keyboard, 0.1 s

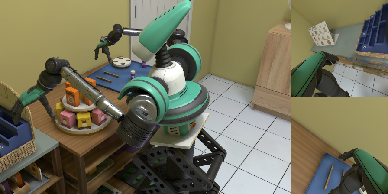R -236 821 1786, -1 100 -2, -80 1 60, 96, tips 15 -11 123, 23 100 126, 7 105 125, -10 40 66, -21 39 60. L -379 664 959, 1 100 -1, 99 -1 16, 96, tips 15 12 123, 21 -106 124, 4 -106 125, -13 -107 122, -28 -104 102. Base. Camera 1753, 1 52 86, 100 -2 0

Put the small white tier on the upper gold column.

R> d7 f5 w21 e3
